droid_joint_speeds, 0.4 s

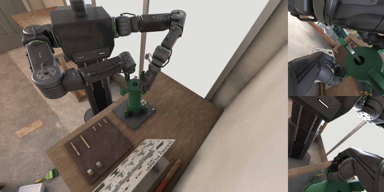R joints 87 1 -90 100 118 -68 -58, 275 145 289, 0 0 -100, -87 50 0, 24, tips 12 20 105, 21 55 106, 5 57 106, -8 33 55, -18 33 50. L joints 117 73 -122 129 102 -44 -17, 402 191 289, 0 0 -100, -41 91 0, 23, tips 12 -20 106, 20 -56 106, 5 -55 107, -8 -34 55, -18 -33 50. Torso joints 799. Base. Camera 832 -77 839, -54 34 -77, 46 89 7

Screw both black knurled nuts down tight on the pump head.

[0.01, 0.02, -0.01, 0.04, -0.02, 0.05, 0.09, 0.93, 0.008, 0.063, -0.028, -0.006, -0.031, -0.011, 0.000, -0.040, -0.016, 0.000, 0.001, -0.008, 0.002, 0.000, -0.005, -0.02, -0.01, 0.02, -0.03, 0.09, -0.02, -0.14, 0.95, 0.014, -0.109, -0.055, -0.005, 0.047, -0.020, -0.002, 0.037, -0.025, 0.000, 0.000, -0.008, 0.002, 0.000, -0.005, 0.000, 0.000, 0.000, 0.000]
